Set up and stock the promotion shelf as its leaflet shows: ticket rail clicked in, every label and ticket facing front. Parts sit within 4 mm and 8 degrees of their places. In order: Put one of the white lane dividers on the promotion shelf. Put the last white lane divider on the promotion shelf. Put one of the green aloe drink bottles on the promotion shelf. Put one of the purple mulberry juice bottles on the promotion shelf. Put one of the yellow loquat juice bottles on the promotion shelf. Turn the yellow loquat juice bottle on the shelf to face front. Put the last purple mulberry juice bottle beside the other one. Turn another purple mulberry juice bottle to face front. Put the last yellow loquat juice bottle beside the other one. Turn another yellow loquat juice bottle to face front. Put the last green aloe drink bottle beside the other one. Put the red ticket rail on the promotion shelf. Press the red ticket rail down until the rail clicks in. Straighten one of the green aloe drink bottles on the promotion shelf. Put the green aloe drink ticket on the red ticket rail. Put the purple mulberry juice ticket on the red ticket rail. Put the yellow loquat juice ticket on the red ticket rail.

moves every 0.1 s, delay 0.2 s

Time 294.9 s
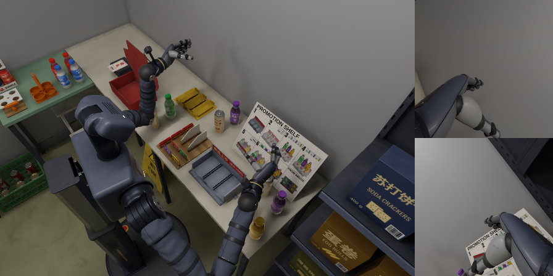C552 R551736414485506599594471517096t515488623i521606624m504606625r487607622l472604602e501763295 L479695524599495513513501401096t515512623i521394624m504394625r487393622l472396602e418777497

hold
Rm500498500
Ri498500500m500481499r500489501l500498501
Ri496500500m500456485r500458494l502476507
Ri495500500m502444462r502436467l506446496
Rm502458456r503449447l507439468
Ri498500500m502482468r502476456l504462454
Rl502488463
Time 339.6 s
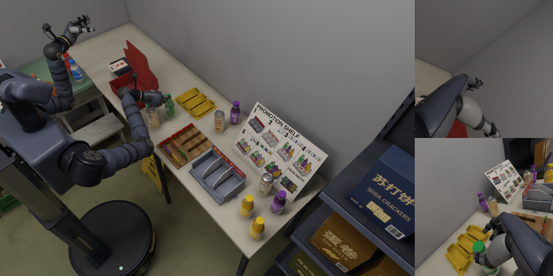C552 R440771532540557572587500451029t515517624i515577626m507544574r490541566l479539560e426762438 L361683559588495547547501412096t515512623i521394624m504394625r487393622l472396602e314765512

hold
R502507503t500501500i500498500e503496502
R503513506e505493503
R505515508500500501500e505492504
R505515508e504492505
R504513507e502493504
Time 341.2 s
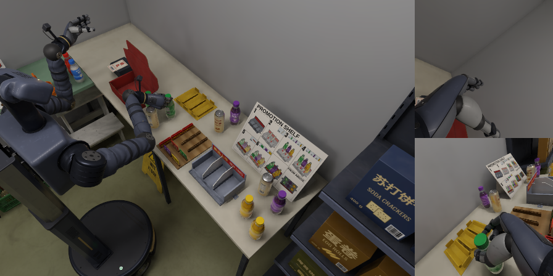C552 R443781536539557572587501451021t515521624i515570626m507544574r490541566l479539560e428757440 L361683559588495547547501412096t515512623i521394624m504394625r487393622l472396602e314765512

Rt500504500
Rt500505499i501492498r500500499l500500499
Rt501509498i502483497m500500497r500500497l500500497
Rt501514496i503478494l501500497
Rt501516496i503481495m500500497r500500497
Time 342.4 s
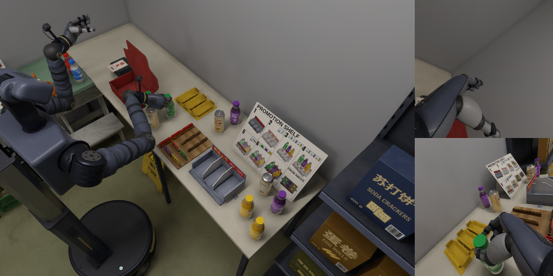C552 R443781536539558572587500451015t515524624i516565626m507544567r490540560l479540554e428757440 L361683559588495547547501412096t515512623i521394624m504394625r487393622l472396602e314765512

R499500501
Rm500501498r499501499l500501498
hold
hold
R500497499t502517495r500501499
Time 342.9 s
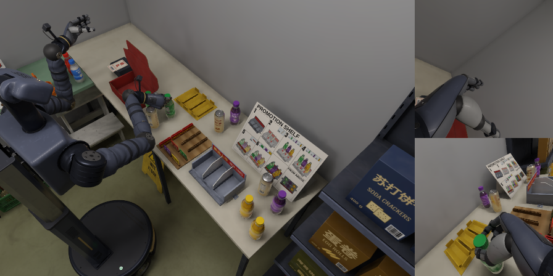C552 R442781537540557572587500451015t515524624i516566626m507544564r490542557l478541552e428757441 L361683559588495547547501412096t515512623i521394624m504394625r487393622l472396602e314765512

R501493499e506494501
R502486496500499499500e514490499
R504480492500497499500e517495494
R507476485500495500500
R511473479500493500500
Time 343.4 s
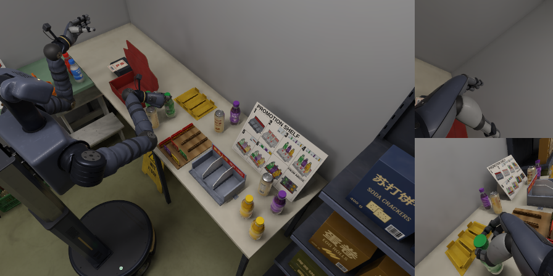C552 R443777536539557572588500453016t515524624i515565626m507545563r490543556l478542551e431755441 L361683560588495547547501412096t515512623i521394624m504394625r487393622l472396602e314765512

R515471472500491500500
R517472467501488500500
R520475462501486500500e543496454
R522478459500484500500e544492446
R523480457500483500500e541489438
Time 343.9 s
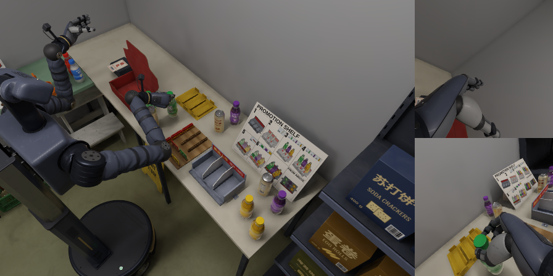C552 R450763522525557578595500469016t515524624i515565626m507545563r490543556l478542551e448755427 L361683560588495547547501412096t515512623i521394624m504394625r487393622l472396602e314765512

R523482456500482500500e536486432
R523482455500482500500t503517496r500501500e530481429
R523481456500482500500e525476424
R523482456500482500500e517469423
R523482456500482500500e509463423
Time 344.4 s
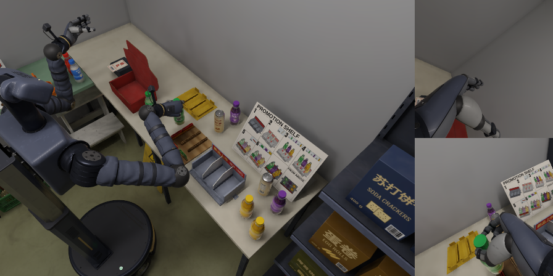C552 R462753498499558582600500501016t515524624i515565626m507545563r490543556l478542551e469748393 L362683559588495547547501412096t515512623i521394624m504394625r487393622l472396602e314765512

R523482457500482500500e502457425
R523482457500482500500
R522482459500483501500
R521483462500484501500
R520485466501485500500
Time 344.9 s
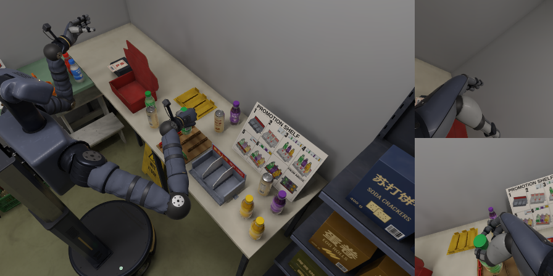C552 R473744474472558576594500535016t515524624i515565626m507545563r490543556l478542551e473728353 L362683559588495547547501412096t515512623i521394624m504394625r487393622l472396602e314765512

R518488470501487500500
R517491472500489500500
R516495473500488500500
R515499474500487500500t504518496
R514503474500486500500
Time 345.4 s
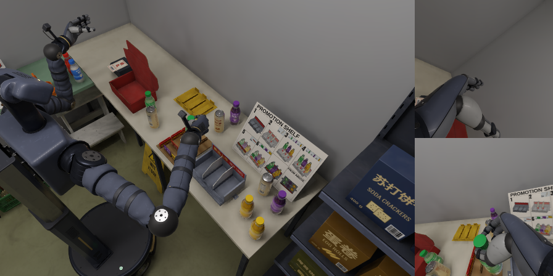C552 R482737457454558567582500557016t515524624i515565626m507545563r490543556l478542551e465712333 L362683559588495547547501412096t515512623i521394624m504394625r487393622l472396602e314765512

R513511475500485501500
R512521476500483501500
R511531481501484500500
R509538488501485500500
R508540495500488500500
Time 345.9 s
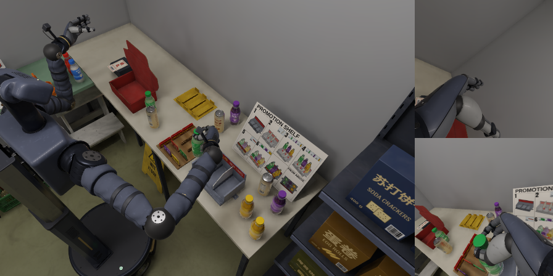C552 R490744442437557552563501577016t517524624i515565626m507545563r490543556l478542551e463710331 L361683559588495547547501412096t515512623i521394624m504394625r487393622l472396602e314765512

R509538501500491500500
R512533507500494500500t501518495
R515527512500496500500
R517521514499498499500
R517514514499499499500
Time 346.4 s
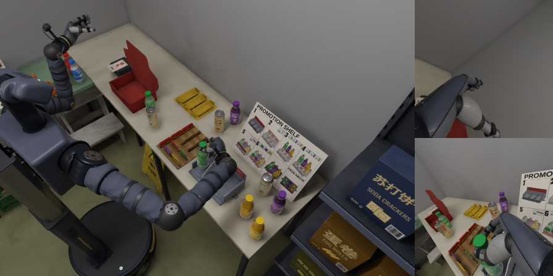C552 R495765442428557540549500587016t517524624i515565626m507545563r490543556l478542551e468721341 L362683559588495547547501412096t515512623i521394624m504394625r487393622l472396602e314765512

R515508513e507509522
R513505511e506506519
R509502508e504504514
R505501505
R503499502
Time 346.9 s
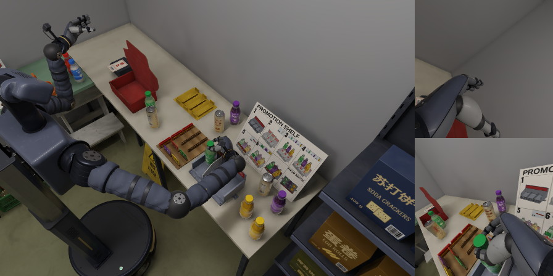C552 R504772449428557538547500588016t516524624i515566626m507545563r490543556l478542551e473729354 L362683559588495547547501412096t515512623i521394624m504394625r487393622l472396602e314765512

hold
hold
hold
hold
hold
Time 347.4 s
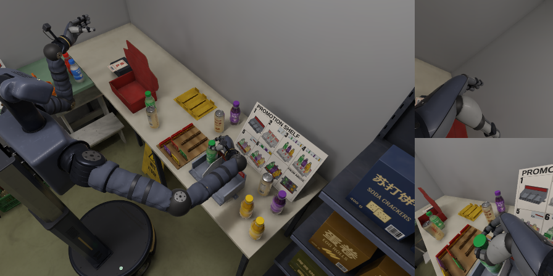C552 R505772450428558539547500588016t516524624i515566626m507545563r490543556l478542551e473730356 L362683559588495547547501412096t515512623i521394624m504394625r487393622l472396602e314765512

hold
hold
R501507500
R502514500
R502514500
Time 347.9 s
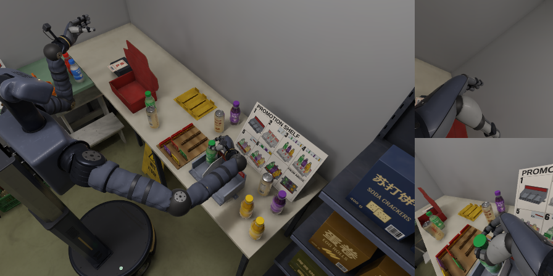C552 R505772450428558539547500588016t516524624i515566626m507545563r490543556l478542551e473730356 L362683559588495547547501412096t515512623i521394624m504394625r487393622l472396602e314765512

R502510500e499511505
R500505500e499508502
hold
hold
hold
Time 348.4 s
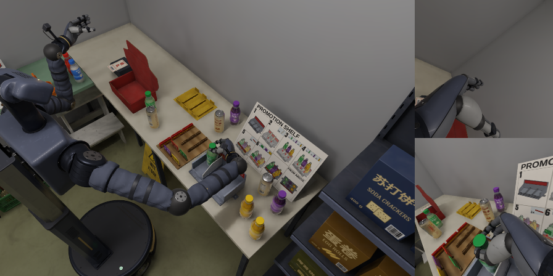C552 R506778450428557539547500588016t516524624i516566626m507545563r490543556l478542551e473734359 L361683559588495547547501412096t515512623i521394624m504394625r487393622l472396602e314765512

R500501500t501513497i501487496
Rt500505499i500495499
Rt500499500i500501500
Rt500498500i501502500
Rt500497500i501503500
Rt500496500i500504500
Rt499494500i499508500m500499505r500498503l500499504
Rt499497500m500498507r500499503l500499503
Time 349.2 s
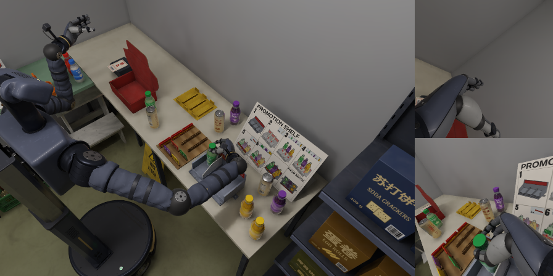C552 R506778450428558539547500588019t516522624i516568626m507545563r490543556l478542551e473734358 L361683559588495547547501412096t515512623i521394624m504394625r487393622l472396602e314765512

Ri500504500m499499509r500498506l501498506
Rr500499504l500499503
R500498499m500501504
R502492498r500500502l500500502
R504484498r500500502
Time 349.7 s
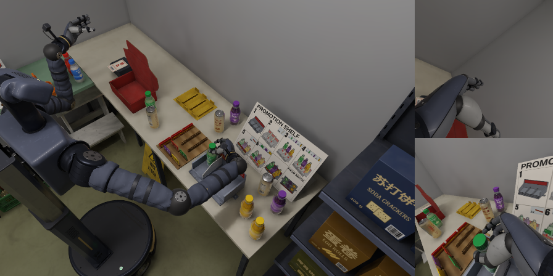C552 R506778450428558539547500588027t515518624i515576626m506543572r490541562l478539556e473734358 L361683559588495547547501412096t515512623i521394624m504394625r487393622l472396602e314765512

R506475500500502500500m500500501r500500502
R507471504500505500500t500499500i500502500r500500502l501500502
R510475514500510500500
R513483524500515500500
R513492531501518500500r500499501
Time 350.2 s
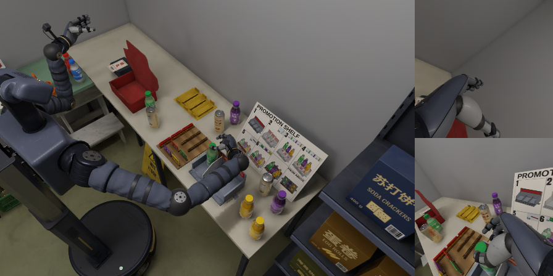C552 R508768450429558541550500586027t515518624i515576626m507544574r490541564l478539558e473730357 L361683559588495547547501412096t515512623i521394624m504394625r487393622l472396602e314765512

R513499533501519500500
R513502533500519500500e503496509
R512502533500519500500
R512502534500519500500
R512503533500518500500
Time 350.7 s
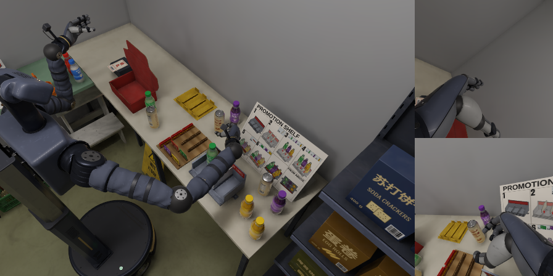C552 R516764467446557561575500566029t515517624i515578626m507544574r490540566l479539560e474729359 L362683559588495547547501412096t515512623i521394624m504394625r487393622l472396602e314765512

R511502530500516499500
R509502527500515499500
R508501524500514500500
R507500521500512500500
R507500519500510500500
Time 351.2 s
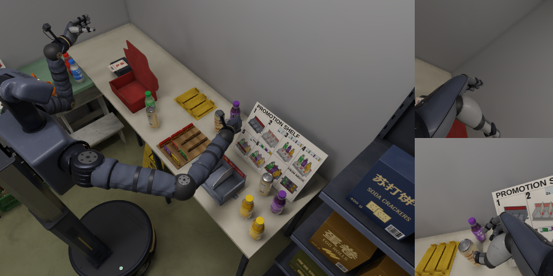C552 R523765484468557575592500539029t515517624i515578626m507544574r490540566l479539560e477724370 L362683559588495547547501412096t515512623i521394624m504394625r487393622l472396602e314765512

R507501518500510500500
R509502522500513500500e497523520
R512501528500516500500e495527530
R513502532500518500500
R513502534500519500500
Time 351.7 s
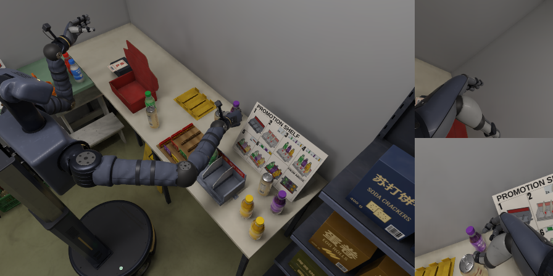C552 R527766496484557580598500519029t515517624i515578626m507544574r490540566l479539560e478724381 L361683559588495547547501412096t515512623i521394624m504394625r487393622l472396602e314765512

R511504532500517500500
R510507529500514500500
R509511521500510500500
R505513512500506499500
R503510505
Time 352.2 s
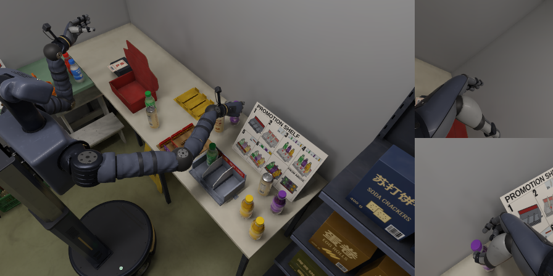C552 R534768514508557582599500490029t515517624i515578626m507544574r490540566l479539560e472733404 L361683559588495547547501412096t515512623i521394624m504394625r487393622l472396602e314765512

R501505501500501500500
hold
hold
hold
R501506503t500501500i500498500
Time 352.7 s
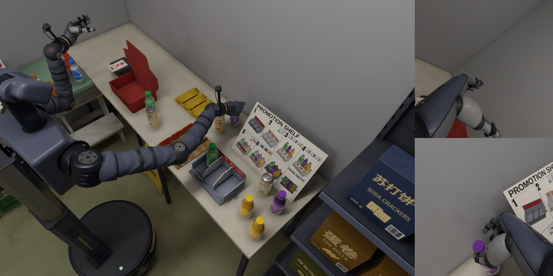C552 R536772517513557581599500484029t515517624i515578626m507544574r490540566l479539560e469735411 L361683559588495547547501412096t515512623i521394624m504394625r487393622l472396602e314765512

R501512507
R501516510
R502516510
R501513508
R501509505
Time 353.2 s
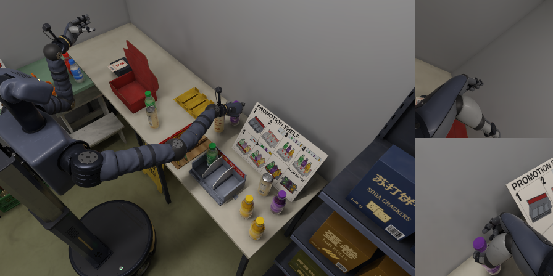C552 R537777520513557581599500485027t515518624i515576626m507544574r490540566l479539560e466736416 L361683559588495547547501412096t515512623i521394624m504394625r487393622l472396602e314765512

R501505502
R500501501
hold
Rt500504500i500494500
Rt500505500
Ri500493500
